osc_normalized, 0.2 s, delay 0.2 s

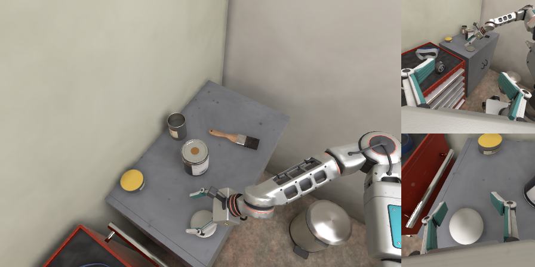R 528 -501 66, 72 3 -69, 5 -100 1, 105. L 395 110 330, 19 -92 -36, -98 -13 -17, 144. Camera 458 -296 900, 9 -53 -84, -99 -13 -2

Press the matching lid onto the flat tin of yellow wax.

[-0.030, 0.015, -0.002, 0.000, 0.000, 0.000, -0.51, 0.000, 0.000, 0.000, 0.000, 0.000, 0.000, -1.00]
